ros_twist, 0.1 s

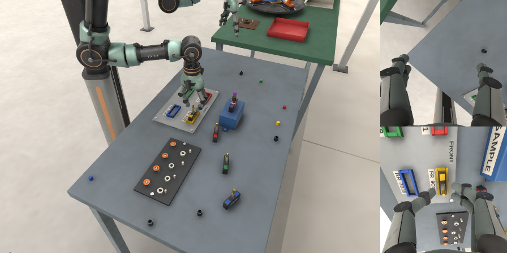R 281 -232 898, 3 -4 -100, 87 -49 4, 30, tips 0 -24 146, 12 22 146, -12 22 146. L 509 259 994, 0 0 -100, 31 -95 0, 126, tips 0 75 145, 12 -74 147, -12 -74 147. Base. Camera 215 -973 1512, 5 71 -70, 100 -8 0

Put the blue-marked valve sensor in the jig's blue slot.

right_twist: {linear: {x: 0.028, y: -0.118, z: 0.081}, angular: {x: 0.00, y: 0.03, z: 0.17}}
right_gripper: {position: 0.030}
right_thumb: {thumb_x: 0.000, thumb_y: 0.000, thumb_z: 0.000}
right_index: {index_x: 0.000, index_y: 0.000, index_z: 0.000}
right_middle: {middle_x: 0.000, middle_y: 0.000, middle_z: 0.000}
left_twist: {linear: {x: -0.001, y: 0.005, z: -0.001}, angular: {x: 0.00, y: 0.00, z: 0.00}}
left_gripper: {position: 0.126}
left_thumb: {thumb_x: 0.000, thumb_y: 0.000, thumb_z: 0.000}
left_index: {index_x: 0.000, index_y: 0.000, index_z: 0.000}
left_middle: {middle_x: 0.000, middle_y: 0.000, middle_z: 0.000}
cmd_vel: {linear: {x: 0.000, y: 0.000}, angular: {z: 0.00}}
